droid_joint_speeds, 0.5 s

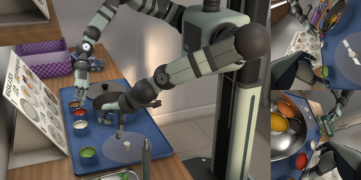R joints 120 11 31 85 -3 -18 -87, 583 -25 91, 29 -4 -96, 11 99 0, 48, tips 12 -2 105, 13 80 105, 5 37 62, -9 34 55. L joints 135 57 27 109 11 -8 -102, 535 246 117, 33 2 -94, -48 86 -15, 47, tips 12 2 105, 12 -80 105, 5 -36 63, -8 -34 55. Torso joints 642. Base. Camera 690 1056 655, -26 -86 -44, -95 31 -4

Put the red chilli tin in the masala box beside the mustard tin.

[0.00, 0.00, 0.00, 0.00, 0.00, 0.00, 0.00, 0.42, 0.000, 0.000, 0.000, 0.000, 0.000, 0.000, 0.000, 0.000, 0.000, 0.000, 0.000, 0.000, 0.01, 0.01, -0.01, -0.01, 0.00, -0.02, -0.02, 0.42, 0.000, 0.000, 0.000, 0.000, 0.000, 0.000, 0.000, 0.000, 0.000, 0.000, 0.000, 0.000, 0.000, 0.000, 0.000, 0.000]
